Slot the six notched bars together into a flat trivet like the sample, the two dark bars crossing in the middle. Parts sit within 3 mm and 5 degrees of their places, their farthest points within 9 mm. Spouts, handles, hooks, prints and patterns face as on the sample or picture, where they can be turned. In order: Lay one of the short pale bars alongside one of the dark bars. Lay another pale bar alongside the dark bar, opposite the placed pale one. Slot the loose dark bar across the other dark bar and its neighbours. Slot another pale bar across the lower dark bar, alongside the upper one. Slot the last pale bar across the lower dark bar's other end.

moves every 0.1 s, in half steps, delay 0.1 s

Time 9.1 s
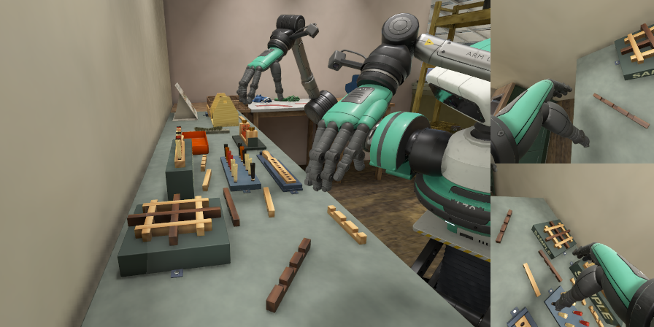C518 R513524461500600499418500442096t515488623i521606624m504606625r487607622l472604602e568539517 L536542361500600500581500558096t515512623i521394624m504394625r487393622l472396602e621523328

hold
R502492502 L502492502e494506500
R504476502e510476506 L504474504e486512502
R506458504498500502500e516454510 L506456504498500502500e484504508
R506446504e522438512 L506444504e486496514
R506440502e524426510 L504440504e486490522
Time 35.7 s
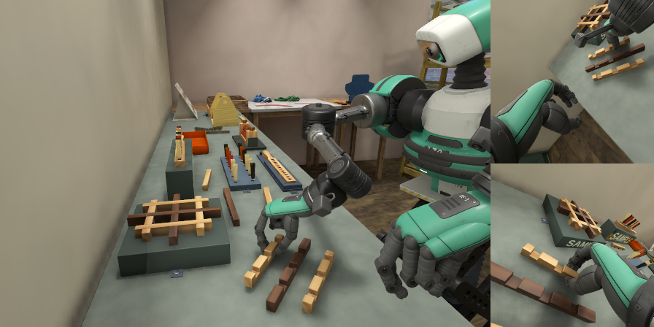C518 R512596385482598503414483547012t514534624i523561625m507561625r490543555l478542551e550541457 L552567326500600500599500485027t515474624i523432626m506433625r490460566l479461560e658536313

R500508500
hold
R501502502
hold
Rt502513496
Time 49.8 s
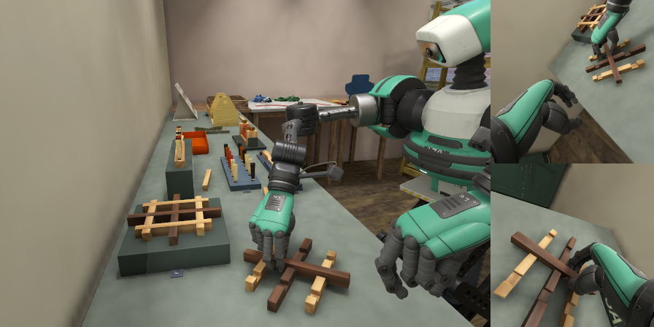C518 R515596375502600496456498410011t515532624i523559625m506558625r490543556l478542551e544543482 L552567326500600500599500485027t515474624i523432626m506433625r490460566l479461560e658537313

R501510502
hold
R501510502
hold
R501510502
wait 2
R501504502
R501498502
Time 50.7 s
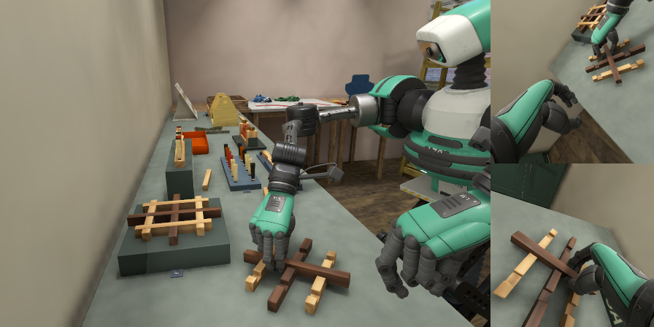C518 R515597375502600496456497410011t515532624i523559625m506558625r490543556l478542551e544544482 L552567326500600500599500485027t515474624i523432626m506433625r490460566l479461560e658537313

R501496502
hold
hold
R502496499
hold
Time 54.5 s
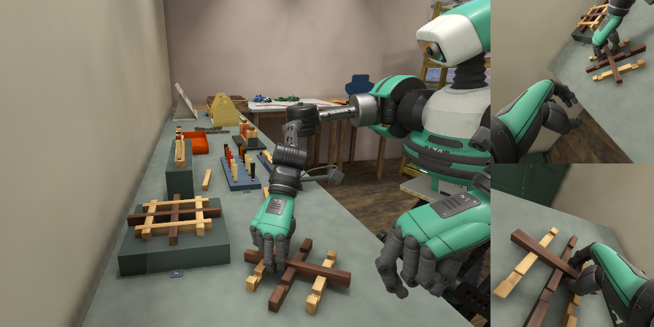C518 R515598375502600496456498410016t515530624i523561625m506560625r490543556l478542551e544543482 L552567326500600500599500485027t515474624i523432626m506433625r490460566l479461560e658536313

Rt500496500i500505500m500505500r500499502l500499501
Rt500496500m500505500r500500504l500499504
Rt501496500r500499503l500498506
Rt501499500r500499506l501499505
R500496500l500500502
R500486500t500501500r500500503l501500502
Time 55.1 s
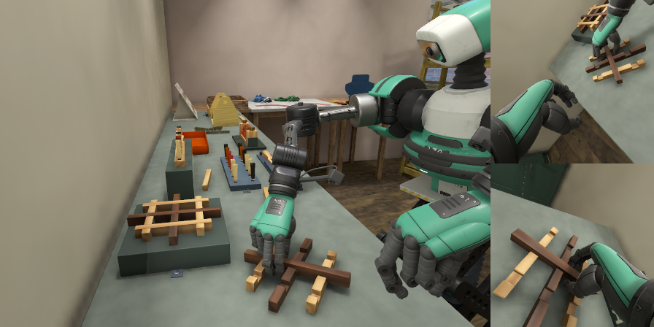C518 R515598375502600496456498410025t515526624i523566625m506566625r490541560l478540556e544543482 L552567326500600500599500485027t515474624i523432626m506433625r490460566l479461560e658536313

R500476500i501501500r500500502
R501466502r500500502
R506462498t500504500i500498500m500497500r500499503l500499502
R520466490t500505500i500496500m500496500r500499502
R536476480502500501500t500505500m500496500
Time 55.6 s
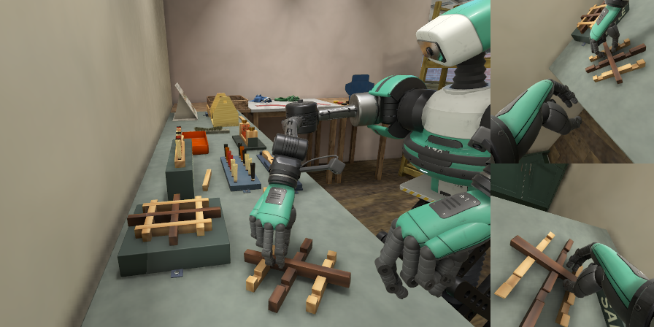C518 R516591375502600496456498410022t515528624i524565625m506565625r490540566l479539559e543540482 L552567326500600500599500485027t515474624i523432626m506433625r490460566l479461560e658536313

R551488474504500501500t500505500i500496500m500496500
R556498470505500503500t500504500i500496500m500496500e503486472
R554502471t500504500i500496500m500496500
R547502475502500501500t500504500i500496500m500495500
R533504483502500501500t500504500i500496500m500495500
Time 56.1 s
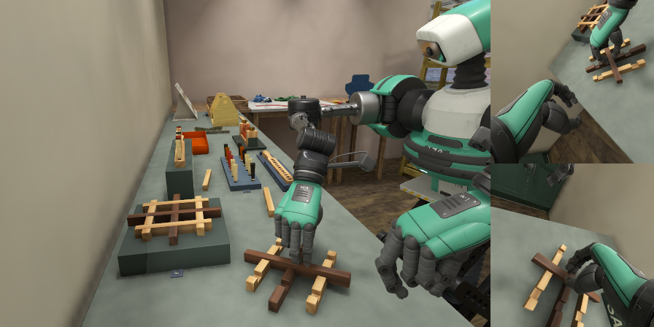C518 R528589369501600499456499410010t515535624i524560625m506559625r490540566l478539559e544538477 L552567326500600500599500485027t515474624i523432626m506433625r490460566l479461560e658536313

R520504490t500504500i500496500m500495500
R509508495t500505500i500496500m500495500
R504512499t500505500i500495500
R500514500i500497500
R501518502t500505498i499498499m500499499r500500499
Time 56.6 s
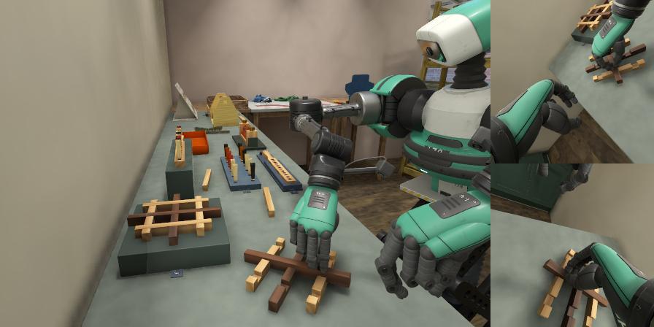C518 R533590366500600500456500410000t515540625i524554625m506552625r490540566l478539559e545538474 L552567326500600500599500485027t515474624i523432626m506433625r490460566l479461560e658536313

R501522502t500507497i499497498m500498498r500500498l501501498
R501528502r500500497
R498532501r500500497l501500497
R499536502r500500497l500500498
R499536502t501510497m500499500l500501498
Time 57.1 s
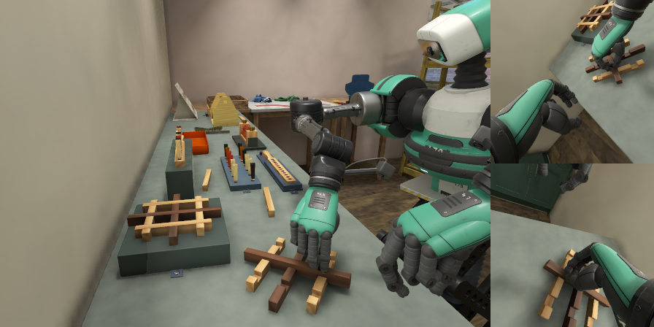C518 R533591366500600498455498411000t515539625i524554625m506550624r490540563l479539557e545539474 L553567326500600500599500485027t515474624i523432626m506433625r490460566l479461560e658536313

Rt501511496i499496499m500498499r500501498l500501498
Rt501512496r500501498
Rt502513496i499495499m500497499r500501498l500501498
R499532504t502515495i499495498r500501498l500501498
R499520504
R499506504t502517494i499494498m499497498r500501498l500501498
R497488503
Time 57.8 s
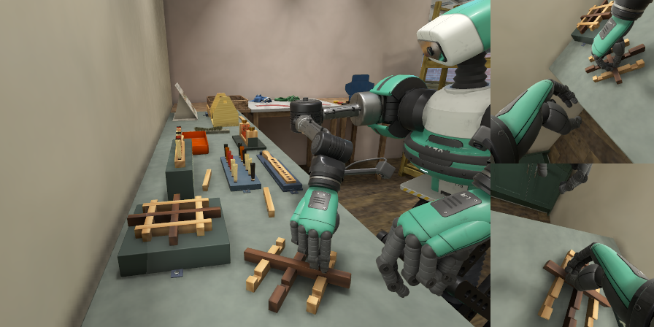C518 R533591366500600499455499411000t515539625i524554625m506548624r490542559l478541553e545539474 L553567326500600500599500485027t515474624i523432626m506433625r490460566l479461560e658536313

R489470507r500501498e499478502 L497500503
R466464519t501510496m500497499 L492506517498502501500
R441470534t501511496m500496498 L482514534498508501500
R421484544t501512495r499501499 L470524549500512500500
R415496546i498494498m500495498l500500499 L460530560500516500500
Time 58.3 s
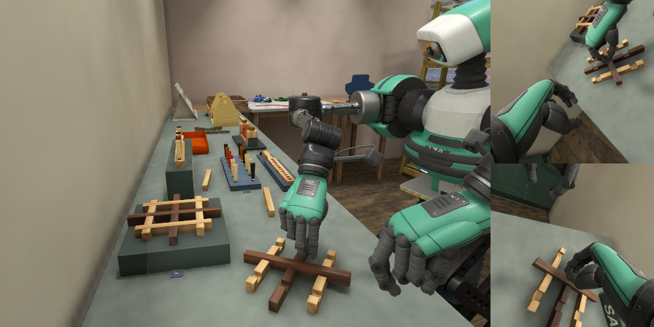C518 R524584371500600500456500410000t516544623i524552625m505550624r490543557l478542552e544536479 L550569331500600500598500482027t515474624i523432626m506433625r490460566l479461560e653537313

R422510542m500495498 L457534570500522500500
R438518533r500500499 L456536574500526500500
R464526520t501508497i499496498m500497498r500501498l500500499 L454536574500526500500
R486530508t500501500i500499500m501500500 L456536574500524500500e438514517
R497528503t499500500i501500500m500501501r500499501l501499501e500506500 L462536566500520500500e446512516
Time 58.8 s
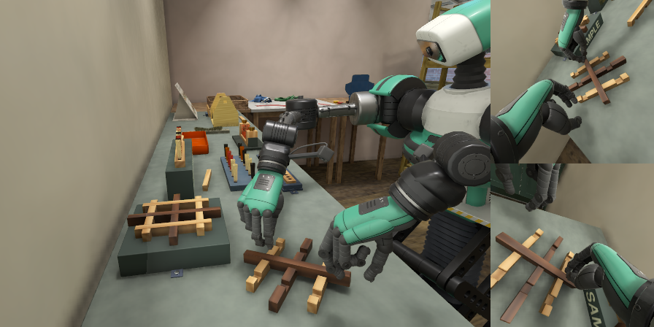C518 R508588379500600500456500410000t516544623i523552625m506550624r490544555l478542550e543540483 L538578349500600500592499462027t515474624i523432626m506433625r490460566l479461560e637542316

R500524500r500498503l501499503 L467534554501516502500e457514516
R502518499500500500500m499499500r500498504 L478530535501510502500
R502516499t500502499i499499500r500499503l501499503 L490526517
Rt500503499m500499499 L498514507
Rt500506498i499498499m501498499r500500502
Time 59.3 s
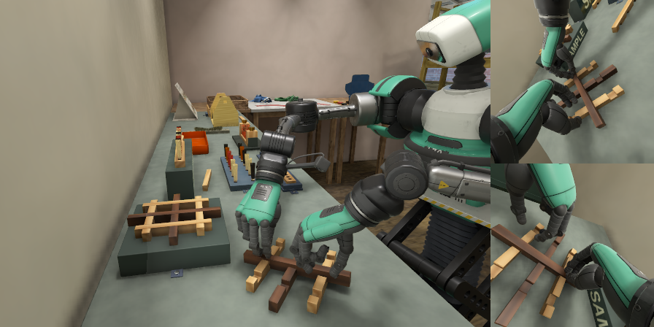C518 R508592379500600499456499410000t515542624i523552625m505550625r490542559l479540554e543541483 L532586359500600500588500453027t515474624i523432626m506433625r490460566l479461560e630545319

Rt500507498l500500501
Rt500506498m500498499
L498502499
L498512499
L498522499
L498528499502498499500
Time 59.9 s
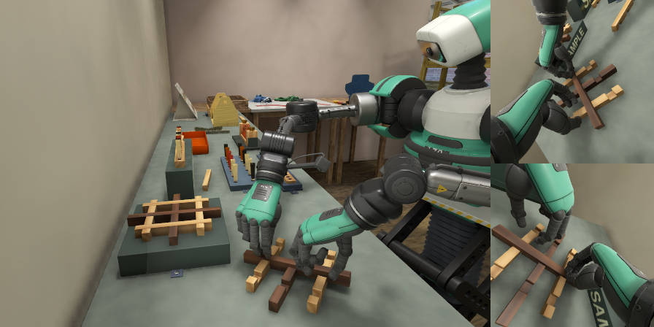C518 R508592379500600499456499410000t516543624i523552625m506550624r490542561l478540555e543541483 L531588359500600500588500453027t515474624i523432626m506433625r490460566l479461560e630546319

L498528499
L498528499
L498528499
L500526500
L500518500
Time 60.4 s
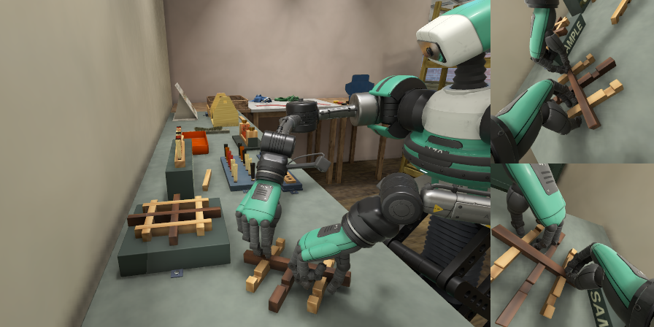C518 R508592379500600499456499410000t516543624i523552625m506550624r490542561l478540555e543541483 L531596359500600501589500454027t515474624i523432626m506433625r490460566l479461560e631549319

hold
L499508498
Lt500497500i501504500m500503500
Lt500495500i500506500m500505500
hold
Lt500495500i500507499m500505500
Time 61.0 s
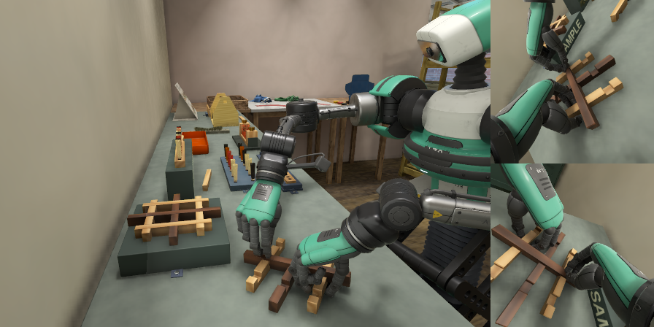C518 R508592379500600499456499410000t516543624i523552625m506550624r490542561l478540555e543541483 L531596359499600501589501454020t515471624i524435626m506437625r490460566l479461560e631549319

Lt500496500i500508499m500505500
Lt500501500i500507499m500505500
Lt500502500i500503500m500505500
Lt500496499i499502499m500501499
Lt501490498i499503499m500502499r500500498l500500498
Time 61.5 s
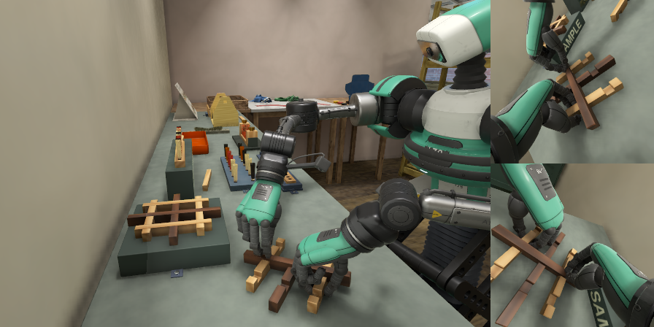C518 R508592379500600499456499410000t516543624i523552625m506550624r490542561l478540555e543541483 L531596359500600501589501454014t515470624i524441626m506441626r490460566l479461560e630549319

L502508499499500498500t501485496i499505498m500503498r500500497
Lm500505498l501500497
Li499507498m500506497r500500497
Lr500500497l501500497
hold
Lr500500497l500500498
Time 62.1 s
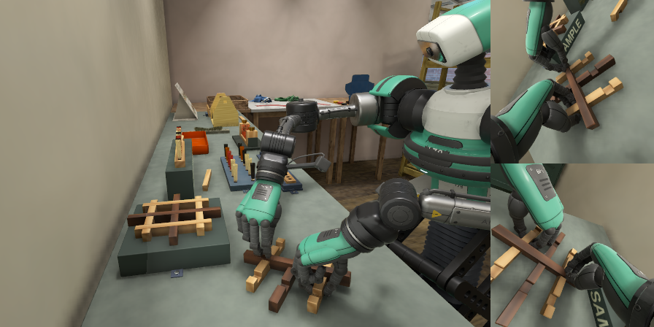C518 R508592379500600499456499410000t516543624i523552625m506550624r490542561l478540555e543541483 L531596359500600500589500454012t515468624i524441625m506441625r490460562l479461556e630549319

Lr500500497l500500498
L500506500
L498504501r499499498l500499498
L496504501
hold
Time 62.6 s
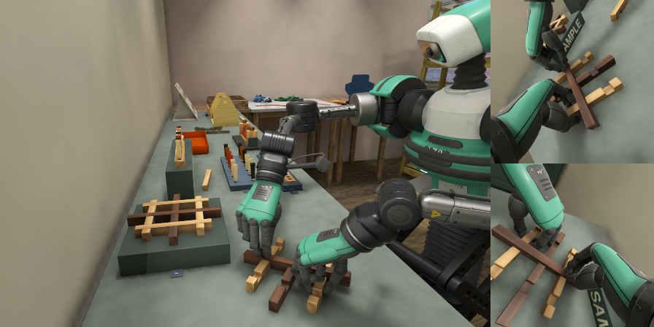C518 R508592379500600499456499410000t516543624i523552625m506550624r490542561l478540555e543541483 L531596359500600500589500454012t515468624i524442625m506442625r490460558l479460553e630549319

Li499505498r500499499l500499499
hold
hold
L496504501m500504498r500499499l500499499
L496502501
hold
L496500501
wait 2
L494500502
hold
L495500503m499504499r500499500
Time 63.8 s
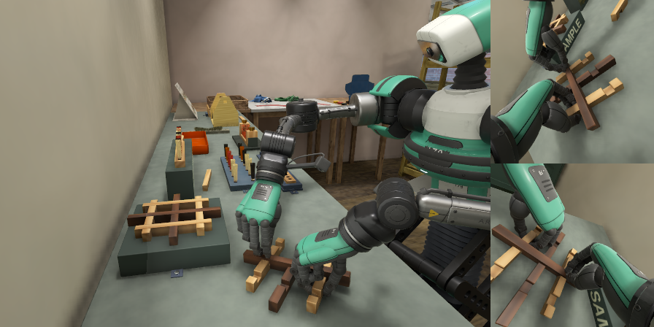C518 R508592379500600500456499410000t515543624i523552625m506550624r490542561l478540555e543541483 L530596360501600500589500454012t515469624i524442625m507442624r490458556l478458551e629549320

L495500503
Lt502486496
hold
hold
L500500500500498500500
L500500500500496500500
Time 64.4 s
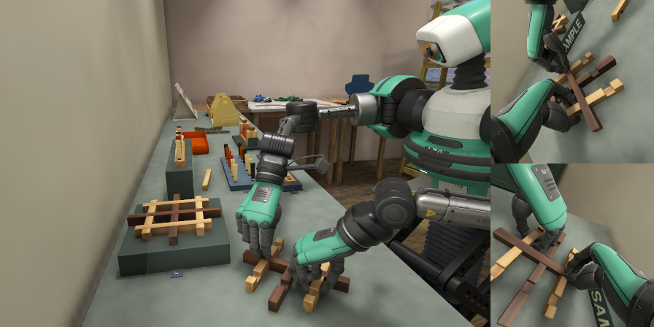C518 R508593380500600500456500410000t515543624i523552625m506550624r490542561l478540555e543541483 L530596360500600500589500454012t515468624i524442625m506441625r490457556l478458551e629549320

L500500500500496500500
L500500500500496500500
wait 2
Lt502490497i499504499m500504498
Lt501497499i500501499m500501499
Lt500501500i500499500m500499500
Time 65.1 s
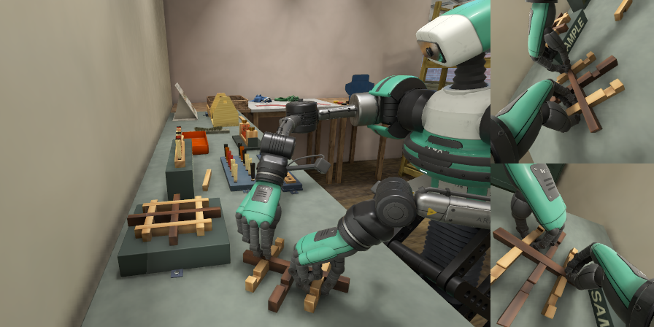C518 R508593380500600500456500410000t515543624i523552625m506550624r490542561l478540555e543541483 L530596360500600500590500456012t515468624i524441625m506441625r490457556l478458551e629549320

Lt500501500i500499500m500499500
Lt500502500i500498500m500498500
Lt500502500i500497500m500497500
Lt500506500i500493500m500493500r500501501l500501501
Lt500504500r500503503l500500503
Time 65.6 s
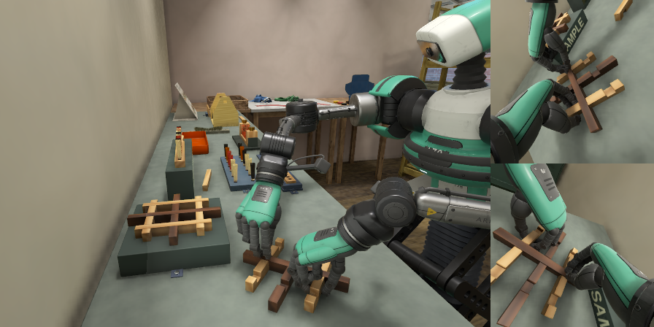C518 R508593380500600500456500410000t515543624i523552625m506550624r490542561l478540555e543541483 L530596360500600500590500456018t515471624i524439625m506438625r490457556l478458551e629549320

Lt500502500i500495500r500502506l500501504
Lm500498500r500501504l501502506
Lr500500503
Lr500500502l500501502
L499498498r500500502l500500502
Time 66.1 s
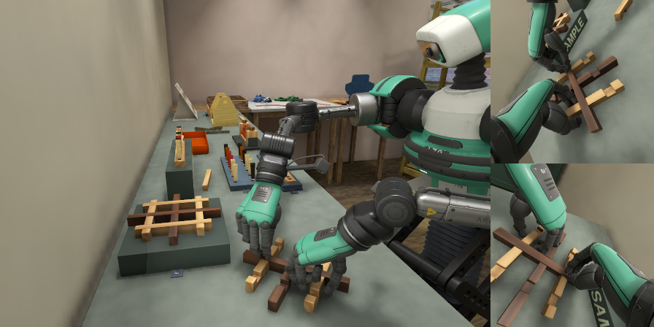C518 R508593380500600500456500410000t515543624i523552625m506550624r490542561l478540555e543541483 L530596360500600500590500456027t515474624i524433625m506432625r490460562l479460557e629549320

Lr500500502
L500494500r500500502
L500482500r500500502
R502504499 L501464498r500500502l501501501
R502492499 L507446488500498500500e507476494
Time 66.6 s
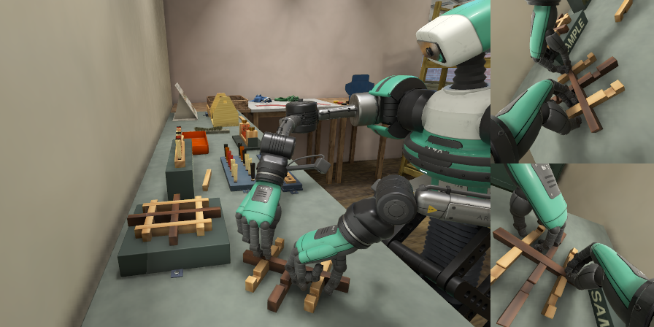C518 R508593380500600500456500410000t515543624i523552625m506550624r490542561l478540555e543541483 L530595360500600500590500456027t515474624i524432625m506432625r490460564l478460559e629548320

R502476501 L516438473500496500500e520470489
R502458499t500500499i500502500m500503500r500499501l501500501 L529440455500490500500
R501452504t500491501i501509501m501511501r500500502l500500502 L540448442500486500500
R497438513500502500500t499485501i501512501m500514501r500500502 L544454432500482500500
R490432532500504500500t499485501i500512500m500514501r500500502l500500502 L545460430499480498500
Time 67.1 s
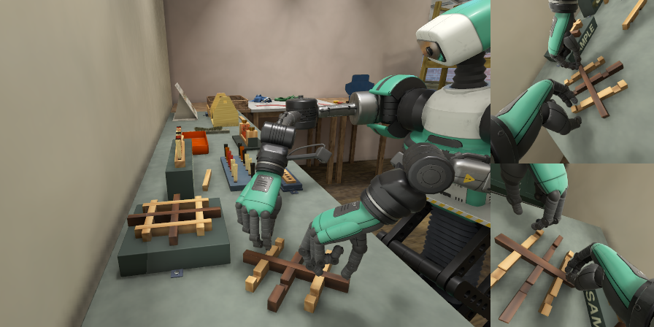C518 R508584380500600500456500410002t516539624i524557625m506556625r490541562l478540556e543537484 L537579349500600500593500464027t515474624i524432625m506432625r490460566l479461560e640541315

R479444560500510500500r500500502 L547464429499478498500
R471466584498516501500r500500502l500500502e501482574 L547464429500478500500
R466484598498520501500r500500502e506488585 L543468435500482500500
R467492602498522501500e513496586 L537472445499486498500
R467496600498524501500r500499501l501499501e518500582 L528480457499490498500
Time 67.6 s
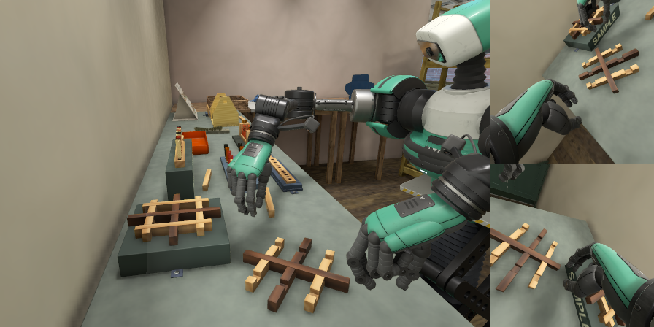C518 R502574396499600499446499416024t515527624i523567625m506567625r490541565l478540558e544533498 L548571333500600500598500480027t515474624i524432625m506432625r490460566l479461560e652538313

R467500600499526502500e521500577 L519486470500494500500
R467504600499528502500e524502574 L510494485
R465500601499528502500e527502569
R465500601498528501500e527502561 L500500500
R467500600498530501500e531502560
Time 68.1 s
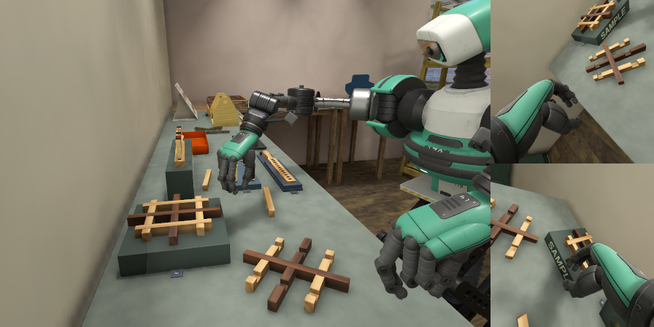C518 R492574426497600497426495433025t515527624i523567625m506567625r490540566l479539559e551533521 L552567326500600500599500485027t515474624i524432625m506432625r490460566l479461560e657537313

R467500600499530502500e531502554
R467498600499530502500e532500549
R467500600501530502500
R467500600501530502500
R466498598499528504500
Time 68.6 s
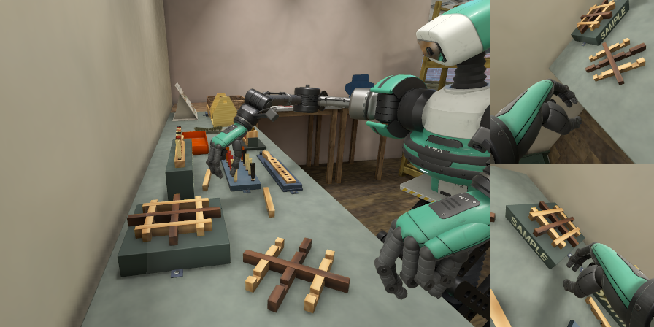C518 R483574452494600497411493456025t515527624i523567625m506567625r490540566l479539559e559534535 L552567326500600500599500485027t515474624i524432625m506432625r490460566l479461560e657537313

R467500600499528504500
R467500600499528502500
R467500600501528502500
R466500598501526502500
R466502598501524502500
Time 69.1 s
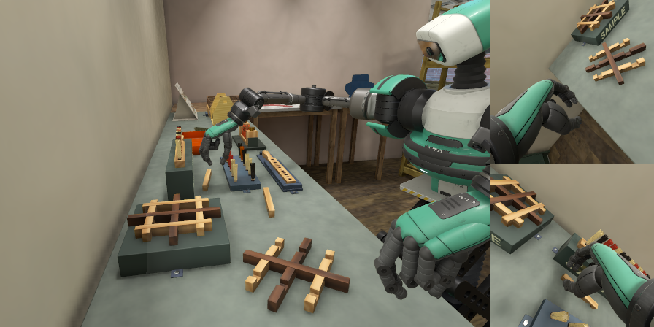C518 R475574476491600497403491478025t515527624i523567625m506567625r490540566l479539559e566535541 L552567326500600500599500485027t515474624i524432625m506432625r490460566l479461560e657537313

R465504601501522504500
R468512596501520504500
R473528578501514502500
R480542557501510502500
R489544530
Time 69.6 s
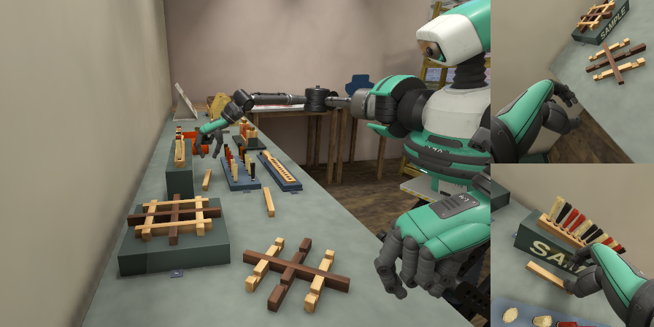C518 R466578503489599500401489497025t515527624i523567625m506567625r490540566l479539559e570536546 L552567326500600500599500485027t515474624i524432625m506432625r490460566l479461560e657537313

R496536509
R501522498500500500500e500498500
R501508498e500494500
hold
hold
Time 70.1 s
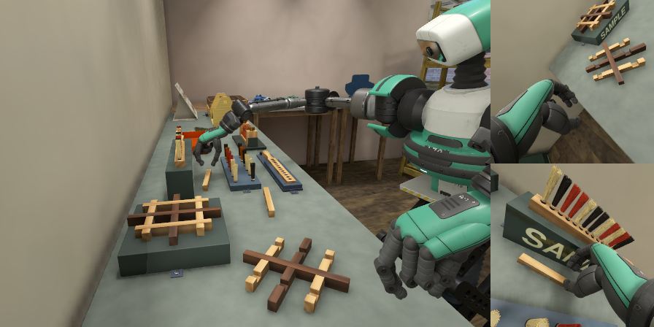C518 R465585505488599500401488498025t515527624i523567625m506567625r490540566l479539559e571536546 L552567326500600500599500485027t515474624i524432625m506432625r490460566l479461560e657537313

R500512500
R500526500
R500536500
R500534500
R500532500
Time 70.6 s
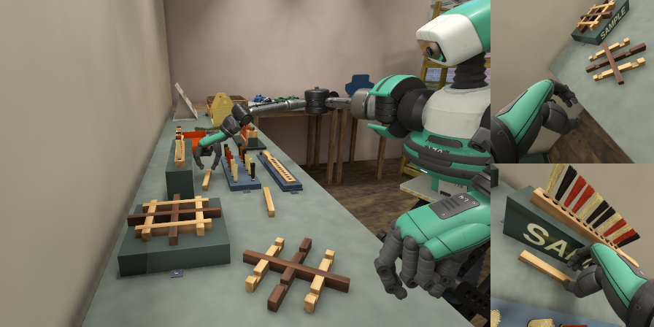C518 R465591505488599500401488498025t515527624i523567625m506567625r490540566l479539559e570537545 L552568326500600500599500485027t515474624i524432625m506432625r490460566l479461560e657537313

R500530500
R501524502
R501518502
hold
R500502500
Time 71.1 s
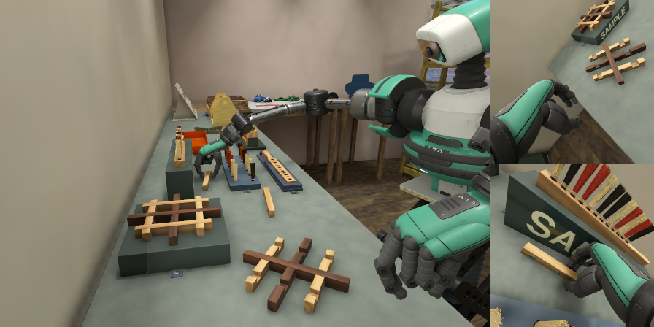C518 R465597505488599500401488498025t515527624i523567625m506567625r490540566l479539559e570538545 L552568326500600500599500485027t515474624i524432625m506432625r490460566l479461560e657537313

hold
Rt500505500i500497500m500495500
hold
Rt500505500i500497500m500495500
Rt500505500i500496500m500495500
Rt500504500m500495500
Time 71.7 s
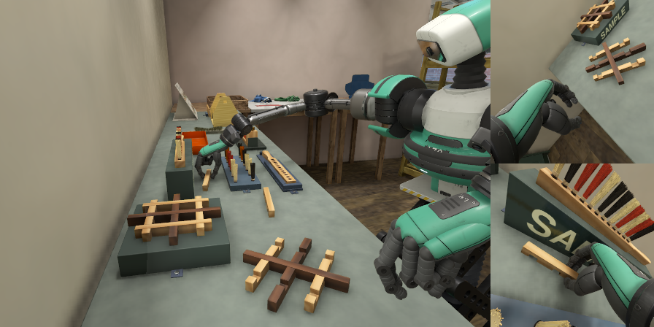C518 R465597505488599500401488498016t515532624i523564625m506562625r490540566l479539559e570538545 L552568326500600500599500485027t515474624i524432625m506432625r490460566l479461560e657537313

Rt500499500i500496501m500499500
Ri500496500
Rt500503499i500500499m500498499
Rt501510498i500499499m500495498l500500499
Rt501515496i499498498m500493497r500500497l500500497
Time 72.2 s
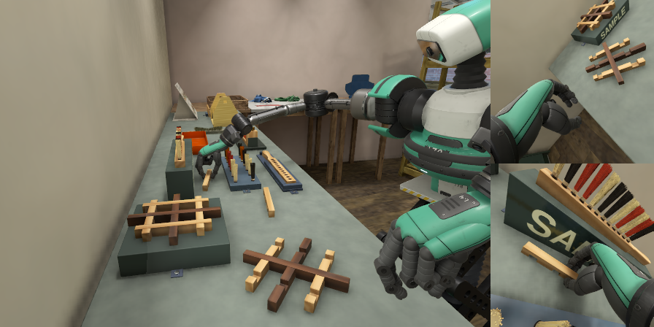C518 R465597505488599500401488498015t515531625i524560625m506560626r490540566l479539559e570538545 L552568326500600500599500485027t515474624i524432625m506432625r490460566l479461560e657537313

Rt501516496i499495499m500492497l501500497
Rt501514496i499494498r500500497
Rt501513496r500500497l501501497
hold
Rr500500497
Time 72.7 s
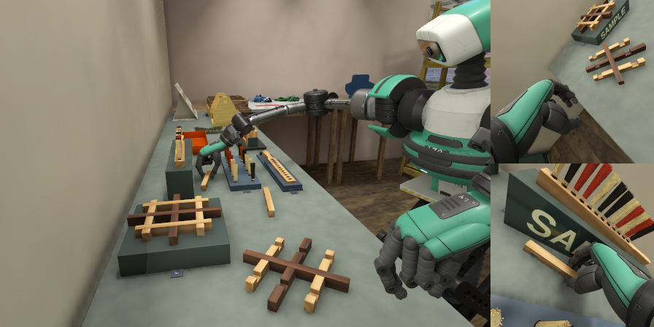C518 R465597505488599500401488498012t515534625i524561625m507560626r490540562l479540555e570538545 L552568326500600500599500485027t515474624i524432625m506432625r490460566l479461560e657537313

Rr500500497l500500498
hold
hold
Rr500501498l500501498
R499500498
hold
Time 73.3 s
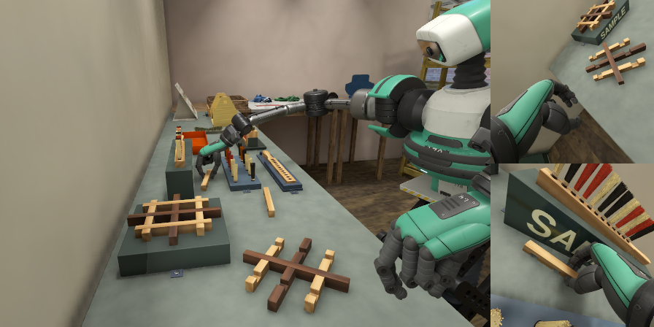C518 R465597505488599500401488498012t515534625i524561625m507560626r490541557l479541552e570538545 L552568326500600500599500485027t515474624i524432625m506432625r490460566l479461560e657537313

Rr500501499l500501499
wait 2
R500480500r499501499
R500458500
R500432500
R504418499
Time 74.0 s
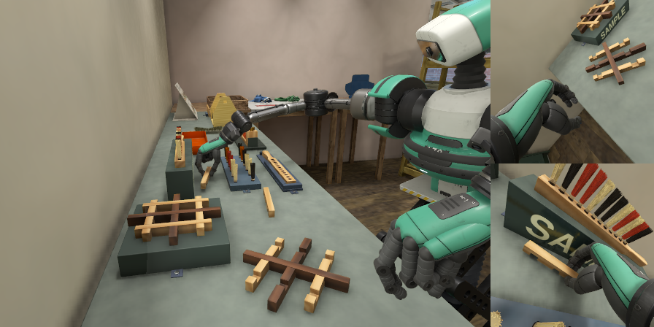C518 R465592505488599500401488498012t515534625i524561625m507560626r490542556l478542551e570537545 L552568326500600500599500485027t515474624i524432625m506432625r490460566l479461560e657537313

R510410483498496501500
R521416461498494501500
R531440438500488500500
R540466417500482500500
R546486407500478500500e495492497
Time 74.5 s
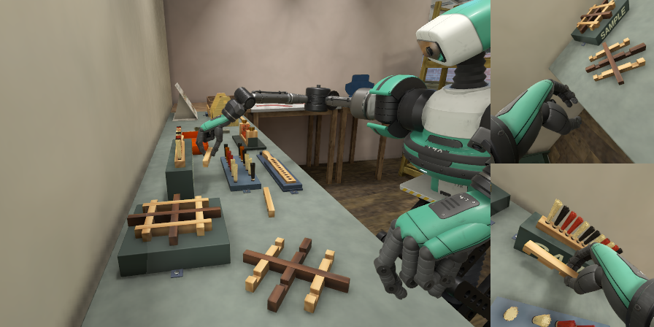C518 R470572495488599499401488492012t515534625i524561625m507560626r490542556l478542551e570535545 L552567326500600500599500485027t515474624i524432625m506432625r490460566l479461560e657537313

R547496405500478500500
R545498405499476498500
R545500405499474498500
R547500407498472499500
R547500407498470499500
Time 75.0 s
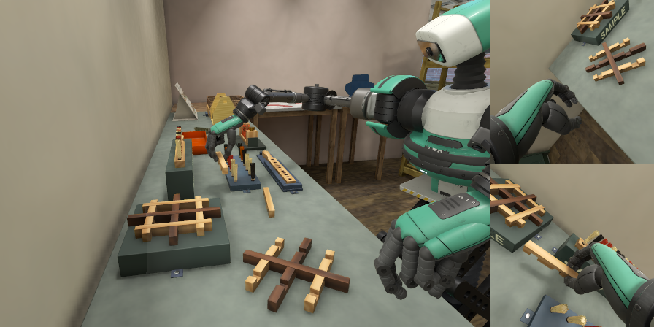C518 R482571470489599496405488470012t515534625i524561625m507560626r490542556l478542551e567534542 L552567326500600500599500485027t515474624i524432625m506432625r490460566l479461560e657537313

R547500405498470501500
R545498405498470501500e474494474
R546500407499470498500
R546498407499470498500
R545498405498470501500
